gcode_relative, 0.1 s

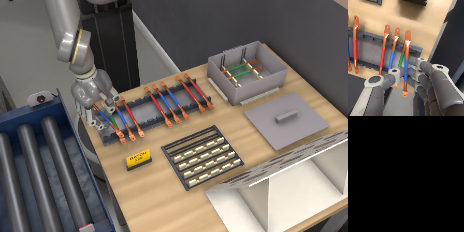R 491 -214 912, -2 12 -99, 19 -97 -12, 3, tips 0 -14 175, 30 13 178, 0 13 178, -30 13 178. Base. Camera 1222 -352 1714, -58 30 -75, 47 88 -1

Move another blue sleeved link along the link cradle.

G91 G1 X0.5 Y5.8 Z4.7 A0.0 B0.1 C8.1 S0.0
